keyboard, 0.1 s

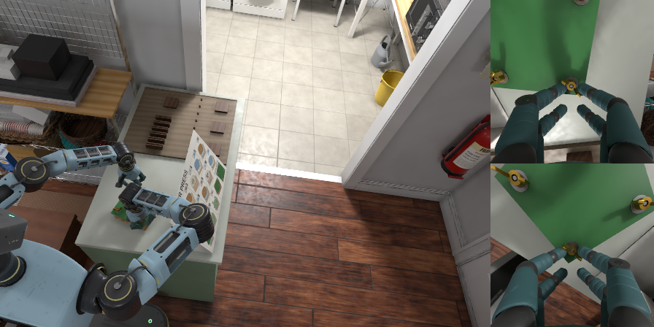R -298 1245 533, 0 100 0, 83 0 56, 15, tips 18 -16 131, 19 16 131, -19 15 131, -19 -15 131. L -366 1246 707, 0 100 0, -96 0 27, 14, tips 18 15 131, 19 -15 131, -19 -15 131, -19 15 131. Base. Camera 2142, 8 83 56, 100 -9 0

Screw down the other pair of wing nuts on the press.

R> a1 e4 L> d1 s1 e4 x1
